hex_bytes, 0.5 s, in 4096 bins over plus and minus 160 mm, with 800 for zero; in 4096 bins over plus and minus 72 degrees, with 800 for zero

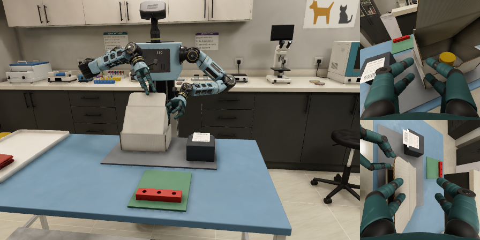R -154 225 1107, 35 74 -57, -11 -57 -81, 64, tips 18 -40 131, 19 40 131, -19 40 131, -19 -40 131. L -51 369 1136, -36 37 -86, -88 16 44, 23, tips 19 19 131, 19 -19 131, -19 -19 131, -19 19 131. Base. Camera 514, -1 33 94, 100 2 0

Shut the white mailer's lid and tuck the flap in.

8047FF8018008008006DE8008008008008008008008008008008008007477747EC69D791975CBA800800800800800800800800800800800800800800800
